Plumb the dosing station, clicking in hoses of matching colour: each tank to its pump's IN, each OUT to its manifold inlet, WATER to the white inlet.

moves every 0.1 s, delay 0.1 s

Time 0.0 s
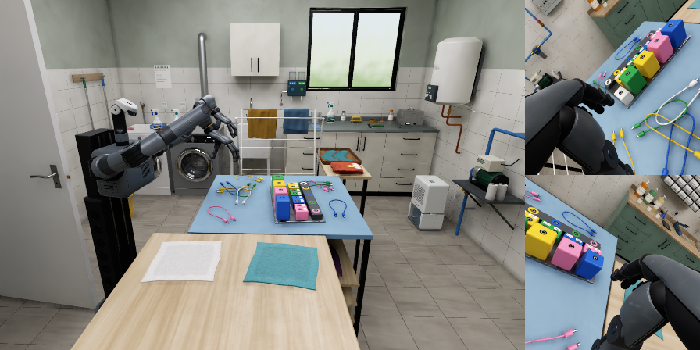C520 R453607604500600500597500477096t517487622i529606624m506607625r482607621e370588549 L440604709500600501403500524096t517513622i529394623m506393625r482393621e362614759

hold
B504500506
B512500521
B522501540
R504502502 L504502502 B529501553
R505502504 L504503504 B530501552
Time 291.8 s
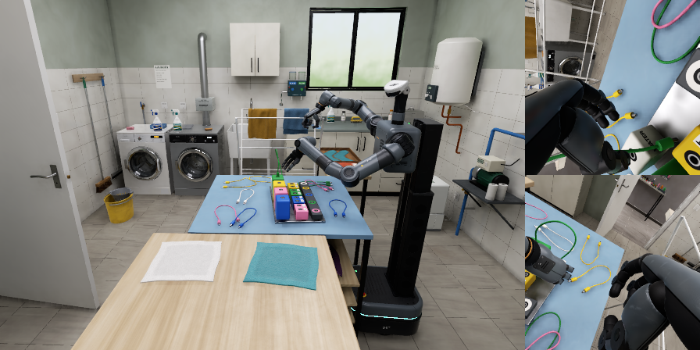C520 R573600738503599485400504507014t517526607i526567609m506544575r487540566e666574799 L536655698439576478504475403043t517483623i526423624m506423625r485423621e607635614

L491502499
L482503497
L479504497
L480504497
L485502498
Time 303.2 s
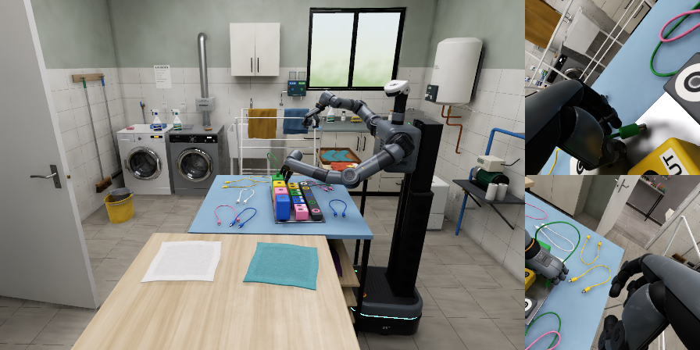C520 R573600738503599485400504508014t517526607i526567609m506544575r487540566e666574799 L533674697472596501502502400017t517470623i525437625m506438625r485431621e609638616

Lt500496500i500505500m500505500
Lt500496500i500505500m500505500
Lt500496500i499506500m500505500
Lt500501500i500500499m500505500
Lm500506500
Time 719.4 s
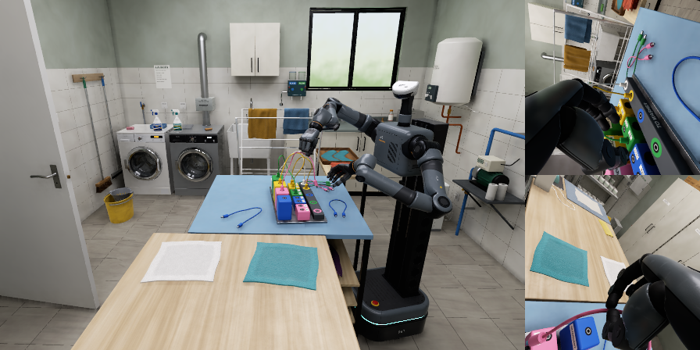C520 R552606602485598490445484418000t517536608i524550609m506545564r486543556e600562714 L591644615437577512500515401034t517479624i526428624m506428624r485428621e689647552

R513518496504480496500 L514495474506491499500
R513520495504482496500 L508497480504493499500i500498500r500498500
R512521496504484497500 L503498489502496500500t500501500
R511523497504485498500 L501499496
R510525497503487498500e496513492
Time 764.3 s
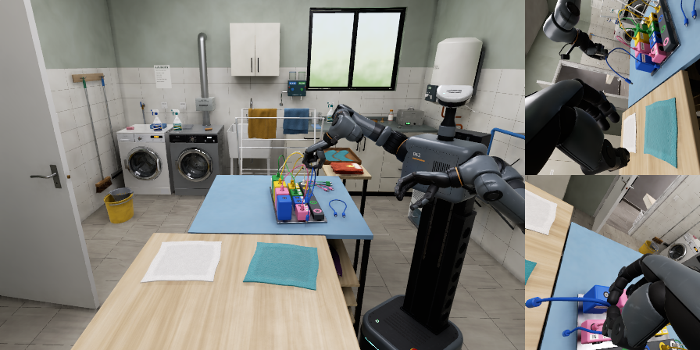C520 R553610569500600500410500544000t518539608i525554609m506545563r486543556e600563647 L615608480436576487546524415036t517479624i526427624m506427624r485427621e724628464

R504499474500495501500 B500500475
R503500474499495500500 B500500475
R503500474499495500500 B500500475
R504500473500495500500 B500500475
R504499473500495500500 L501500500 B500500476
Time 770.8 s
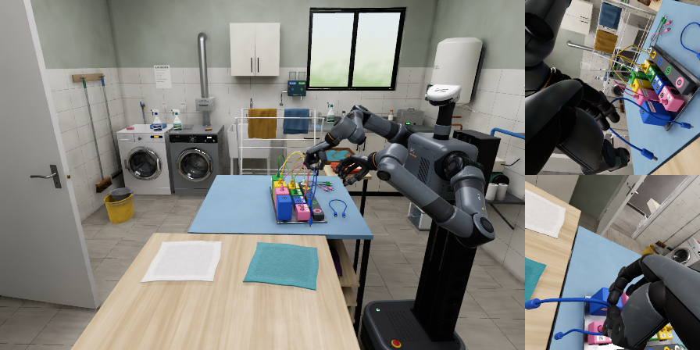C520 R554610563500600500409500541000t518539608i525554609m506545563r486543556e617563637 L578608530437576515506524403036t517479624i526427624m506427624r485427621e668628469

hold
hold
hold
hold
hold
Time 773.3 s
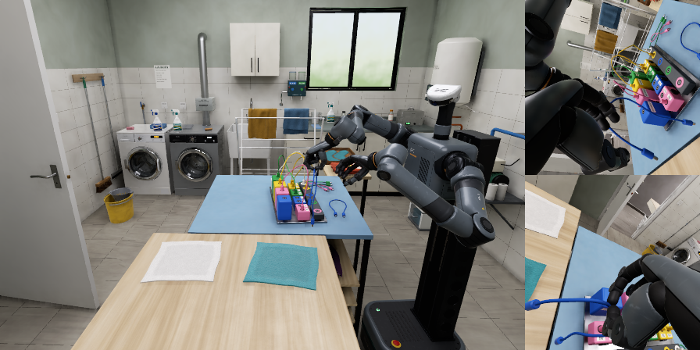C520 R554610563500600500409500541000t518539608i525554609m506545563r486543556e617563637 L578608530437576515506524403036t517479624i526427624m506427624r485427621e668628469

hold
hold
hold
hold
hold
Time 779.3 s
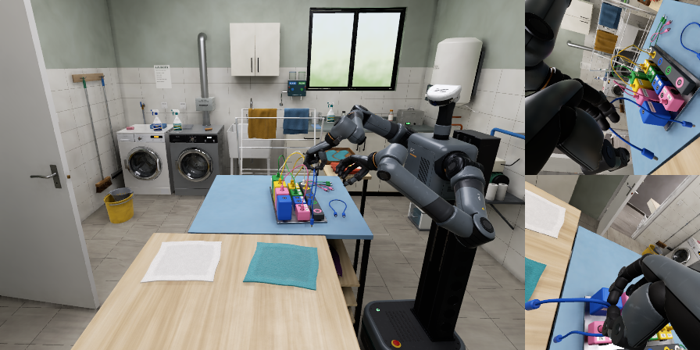C520 R554610563500600500409500541000t518539608i525554609m506545563r486543556e617563637 L578608530437576515506524403036t517479624i526427624m506427624r485427621e668628469

hold
hold
hold
L500505503500501500500t500501500i500499500m500498500r500499500
L500512507500503500500t500503500i500498500m500497500r500497500
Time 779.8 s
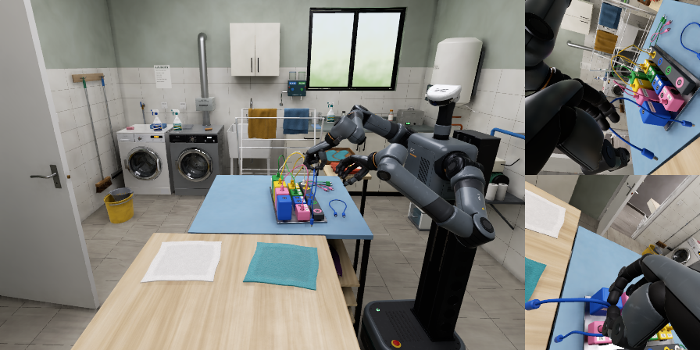C520 R554610563500600500409500541000t518539608i525554609m506545563r486543556e617563637 L578608530437576515506524403036t517479624i526427624m506427624r485427621e668628469

L501522514500507500500
L500531520500509500500t500503500i500498500m500498500
L499538523500510500500t500502500i500498500m500498500r500498500
L499539523500510500500t500502500i500498500m500498500
L498537522500509500500
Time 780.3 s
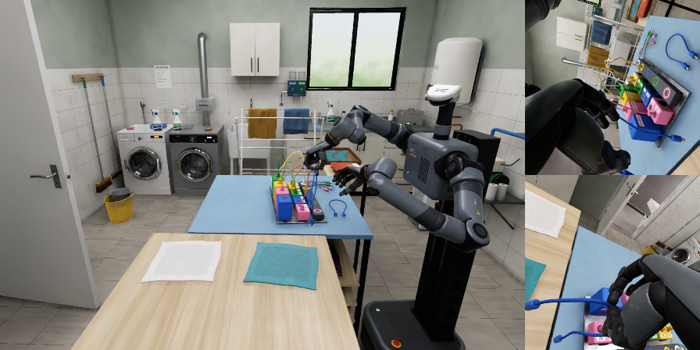C520 R554610563500600500409500541000t518539608i525554609m506545563r486543556e617563637 L578624540440576525491524403043t517483624i526424624m506423624r485423621e668635473

L496536521500508500500
L492533518500505500500e495515514
L490531516500503500500e494513514
L488528514e494510512
L488525512e494508511
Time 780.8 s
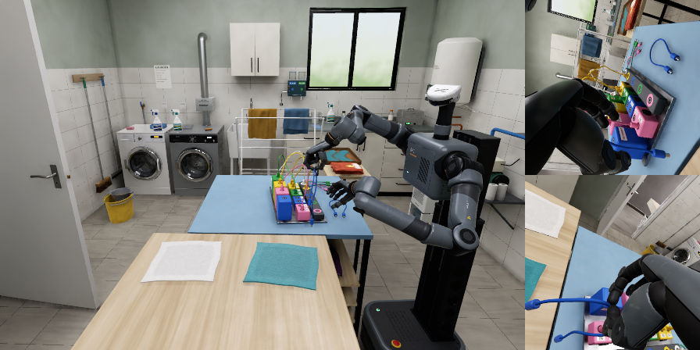C520 R554610563500600500409500541000t518539608i525554609m506545563r486543556e617563637 L575641550443576531481524405045t517484624i526423624m506422624r485423621e666643480

L491518509e495506508
L494512506e497504506
hold
L500501501
L501500500499500500500
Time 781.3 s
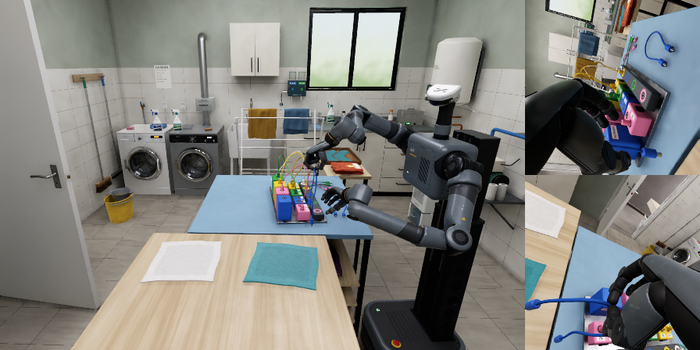C520 R554610563500600500409500541000t518539608i525554609m506545563r486543556e617563637 L571650554443576531480525405045t517484624i526423624m506422624r485423621e664646484

hold
L499501501500502501500
L494512503498508503500
L488524505494515506500
L485528507493519508500
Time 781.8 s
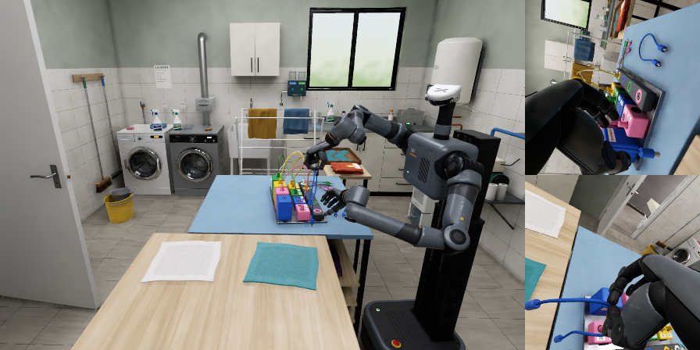C520 R554610563500600500409500541000t518539608i525554609m506545563r486543556e617563637 L569653555444575534471521406045t517484624i526423624m506422624r485423621e662646485

L485527508493519507500
L485522508495514505500
L484516508497509504500t500497500i500502500m500503500r500503500
L483510509t500496500m500501500
L482506508t501489499i500505500m500503500r500505500
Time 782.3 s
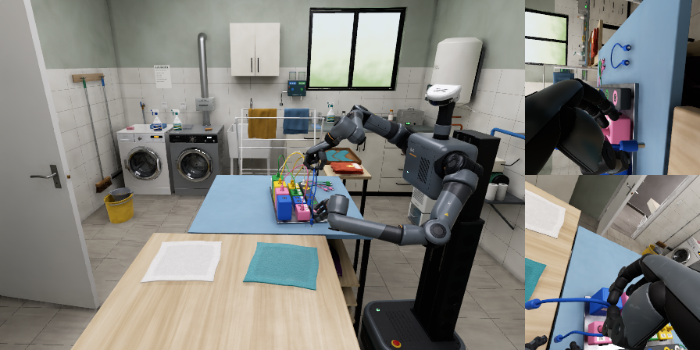C520 R554610563500600500409500541000t518539608i525554609m506545563r486543556e617563637 L562665559446573542446509416044t517483624i526423624m506423624r485423621e651645493

L486503507t500496500m500504500r500504500
L491500505t500496500i500504500m500505500r500505500
L495499502i500504500m500505500
Lt500496500m500501500
Lt501486497i499508499m500503499
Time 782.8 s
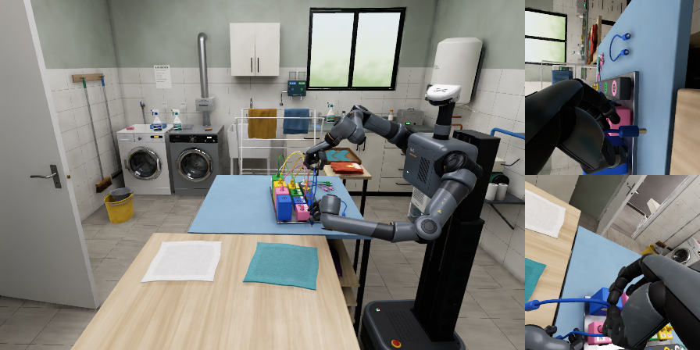C520 R554610563500600500409500541000t518539608i525554609m506545563r486543556e617563637 L555666562446573542446509416030t517476623i526430624m506430624r485430621e645643497

Lt500498500i500501500m500501500
Lt500504500
hold
hold
hold
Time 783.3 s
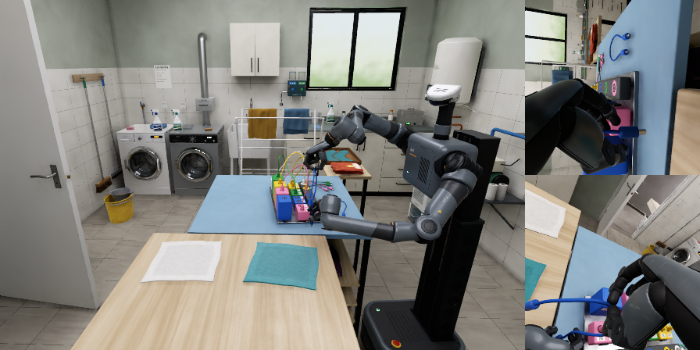C520 R554610563500600500409500541000t518539608i525554609m506545563r486543556e617563637 L555666562446573542446508416027t517475623i525432624m506431624r485431621e645643497

hold
hold
hold
hold
hold
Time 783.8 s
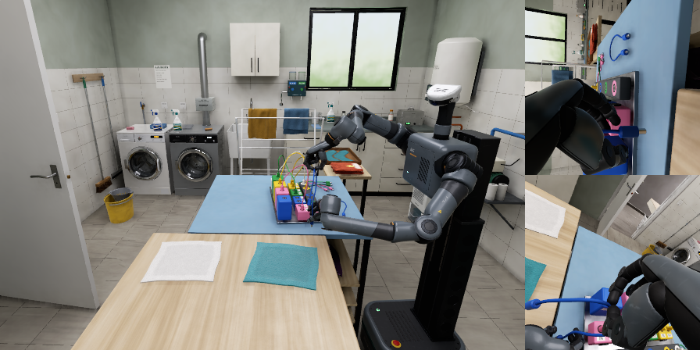C520 R554610563500600500409500541000t518539608i525554609m506545563r486543556e617563637 L555666562446573542446508416028t517476623i525432624m506431624r485431621e645643497

hold
Lt500501500r500501500
L500499500t500497500i500502500m500501500r500506500
Lt500499500i500501500m500502500r500503500
L501499500t500497500i500504500m500505500r501506500
Lt500497500i500504500r501506500
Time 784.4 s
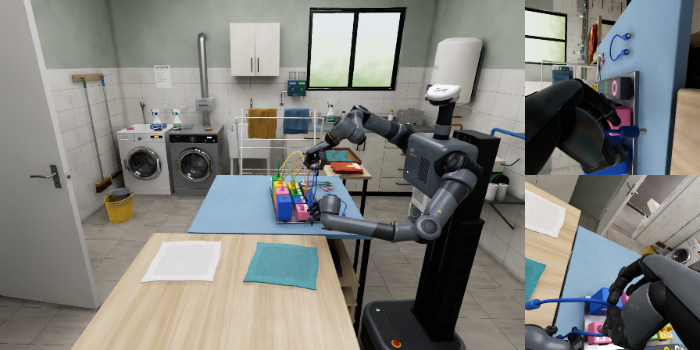C520 R554610563500600500409500541000t518539608i525554609m506545563r486543556e617563637 L555666562446573542446509416025t517474623i525433624m506432624r486435621e645643497

Li500504500m500505500
Lt500497500i500504500m500505500r501506500
Lt500497500i500504500m500505500r501506500
Li500504500m500505500r501506500
Lt500497500i500504500m500505500r501506499
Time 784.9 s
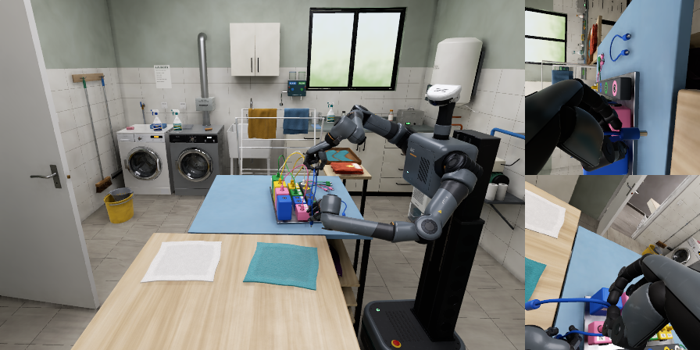C520 R554610563500600500409500541000t518539608i525554609m506545563r486543556e617563637 L555666562446573542446508416014t517470623i525439625m506440624r487444622e645643497

Lt500497500i500505500m500505500
Lt500497500i500505500m500505500
Lt500496501i500505500m500505500
Li500505500
Lt500496500
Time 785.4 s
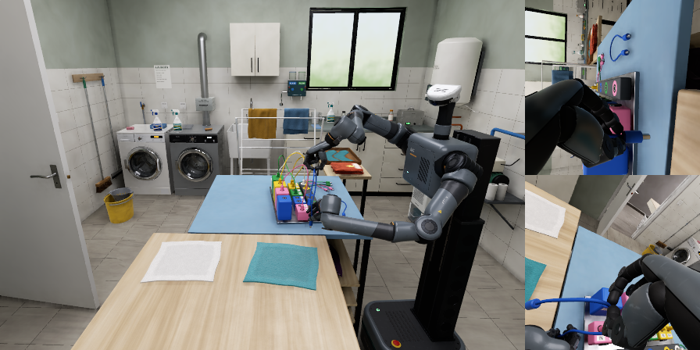C520 R554610563500600500409500541000t518539608i525554609m506545563r486543556e617563637 L555666562446573542446508416003t517466624i524446625m506447625r487449621e645643497

Lt500493500i499506499m500504500r500503500
Lm500504500r500504500
Lt500492499m500504500
Lt500488496i499508497m500503498
Lt500488496i499509497m500503498
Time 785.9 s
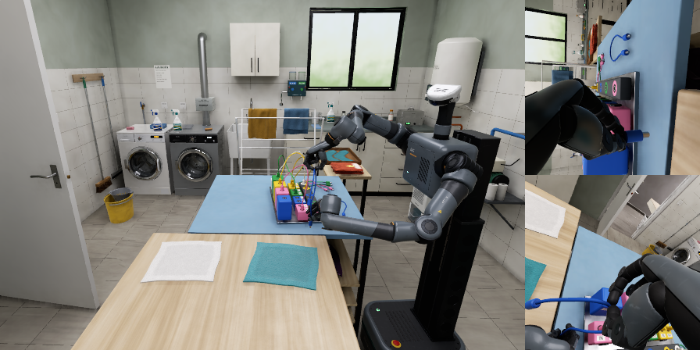C520 R554610563500600500409500541000t518539608i525554609m506545563r486543556e617563637 L555666562446573542446508416000t517464625i524447626m506451625r487452621e645643497

hold
Lm500503499
hold
Lt500486496i499508497
Lt500487496
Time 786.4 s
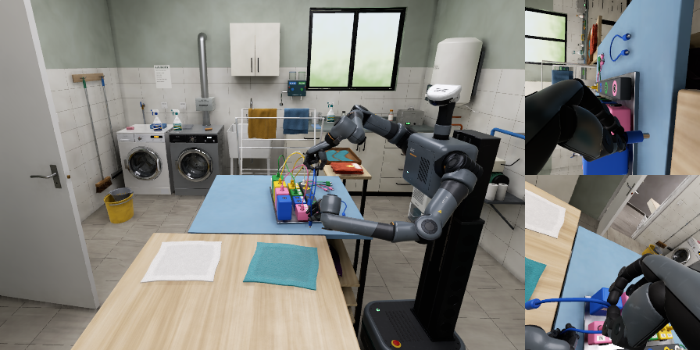C520 R554610563500600500409500541000t518539608i525554609m506545563r486543556e617563637 L555666562446573542446508416000t517465625i524448625m506452625r487453621e645643497

R500499500 L500499501
R499494499500500501500t500506497i500494497 L499493501
R497488498501500503500 L498485503
R494478496501500506500 L497472505500499500500
R491470495502500508500 L497462506500497499500e490490501
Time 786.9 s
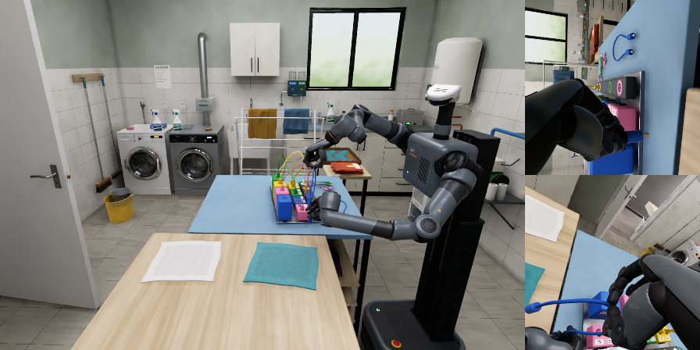C520 R553606562497600500409497541000t518539608i525554609m506545563r486543556e617562636 L554662563446573542446508416000t517464625i524447626m506452625r487453621e644642497

R490465495502500508500 L495457508500497499500
R488466497502500509500 L493458512501497499500
R483475504502500509500 L488466518501495499500
R477486512502500508500 L483477525501493498500
R471496519502500508500e500500507 L477488532502492498500
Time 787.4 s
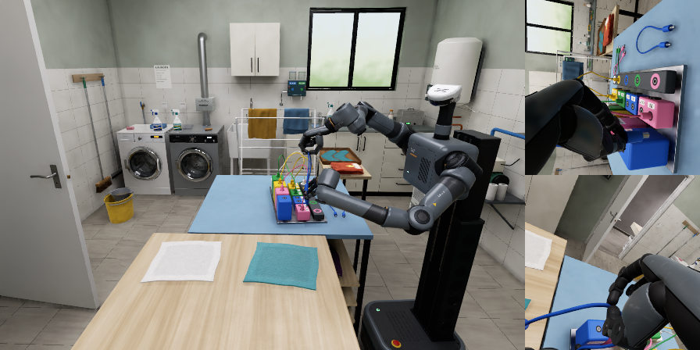C520 R545590562481598504410481540000t518539608i525554609m506545563r486543556e620558631 L549641569444574538453510412000t517464625i524447626m506452625r487453621e637634499

R468504524501500509500t500506497 L473495537502491498500
R469505530501500510500 L471499539501490498500
R471504535502500510500 L471499540501489498500
R474502536502500509500 L474500539501489498500
R477502533502500508500e499503521 L477501534501490499500
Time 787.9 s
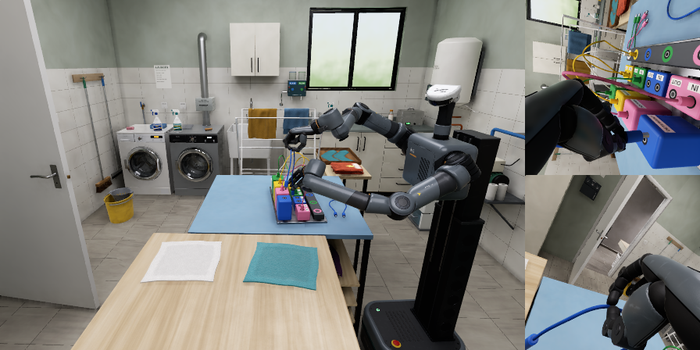C520 R527591577465593508415465539000t518539608i525554609m506545563r486543556e618560639 L534639589442576529470514405000t517464625i524447626m506453625r487453621e626627513

R484503523501500506500e500501515 L483503524501493500500
R491503513501500504500 L490504514501496500500
R497502505 L495502505
hold
hold
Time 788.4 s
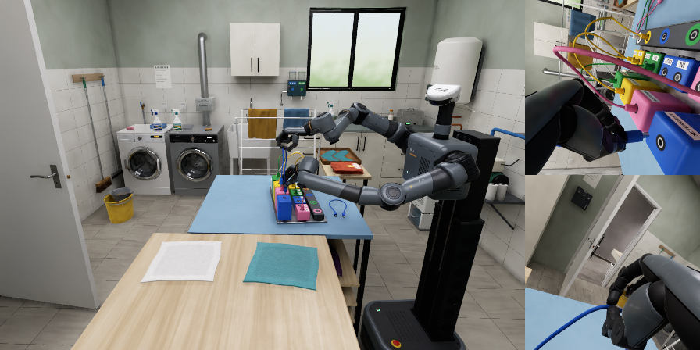C520 R521592586458590509418458538000t518539608i525554609m506545563r486543556e618561646 L527640598440576525479515403000t517464625i524447626m506453625r487453621e622623524

hold
R500500500
hold
hold
hold
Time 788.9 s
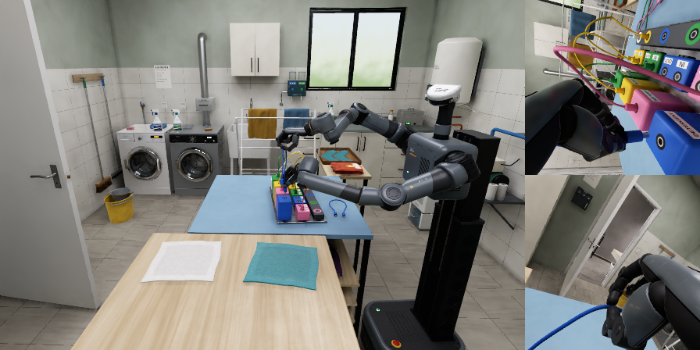C520 R521592586458590509418458538000t518539608i525554609m506545563r486543556e618561646 L527640598440576525479515403000t517464625i524447626m506453625r487453621e622623524

hold
L501500500
hold
hold
hold
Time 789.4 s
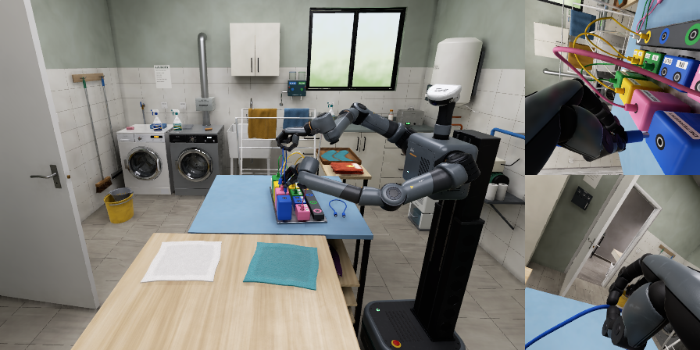C520 R521592586458590509418458538000t518539608i525554609m506545563r486543556e618561646 L527640598440576525479515403000t517464625i524447626m506453625r487453621e622623523

hold
hold
hold
hold
hold
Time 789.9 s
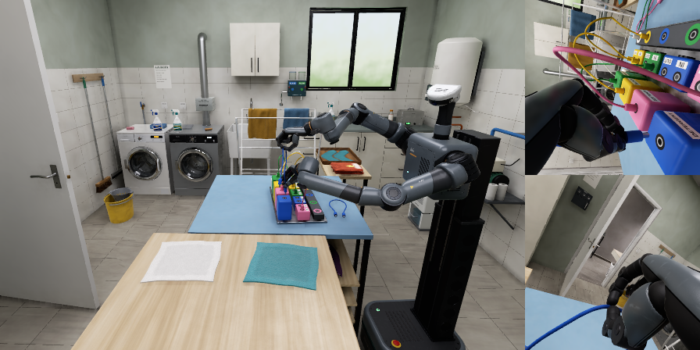C520 R521592586458590509418458538000t518539608i525554609m506545563r486543556e618561646 L527640598440576525479515403000t517464625i524447626m506453625r487453621e622623523

L500500500
L499503498
L498505496
L498506495
L498506496
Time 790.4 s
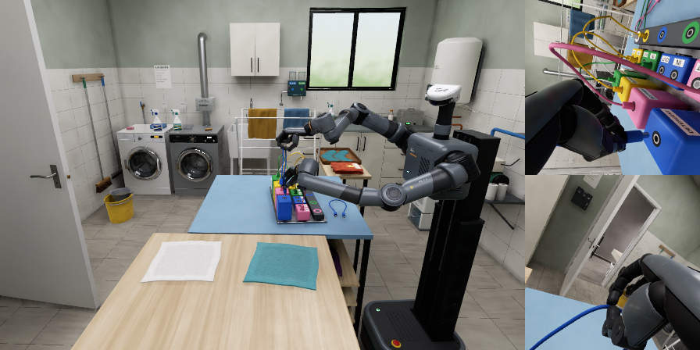C520 R521592586458590509418458538000t518539608i525554609m506545563r486543556e618561646 L527642597440576525479515403000t517464625i524447626m506452625r487453621e622623523

L499505497
L499504499
L500504500
L501504501
L501505502
